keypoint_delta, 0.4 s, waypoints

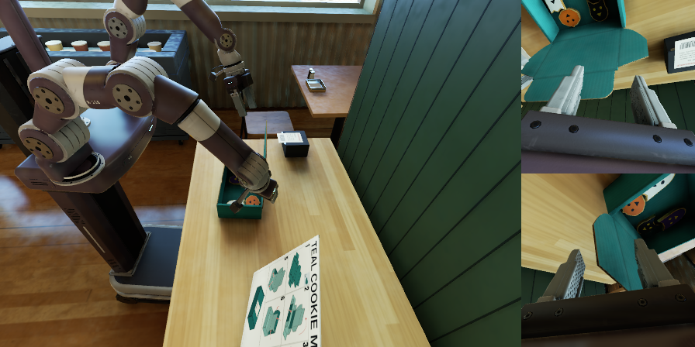R 27 578 513, 16 88 45, -88 -8 47, 65. L -31 444 794, 32 93 -20, 45 4 89, 61. Base. Camera 1545, 2 69 72, 100 -3 0

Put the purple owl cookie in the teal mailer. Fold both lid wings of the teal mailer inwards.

R501501501500500499500499499 L568555576504493421442489477 B500500500
